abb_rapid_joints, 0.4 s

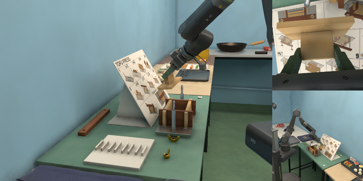R joints 56 31 99 36 6 -53, 337 -482 185, 44 -54 -71, 65 74 -17, 59. Torso joints 491. Base. Camera 698 679 438, -17 -95 -26, -98 19 -3
MoveAbsJ [56.2,31.2,99.1,36.1,6.4,-53.5], vmax, fine, tool0;
g_MoveTo 59.4;
Set_torso [490.6];
Set_base [0.0,0.0,0.0];

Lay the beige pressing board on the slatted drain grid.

MoveAbsJ [53.0,26.8,104.3,52.9,3.0,-69.2], vmax, fine, tool0;
g_MoveTo 49.5;
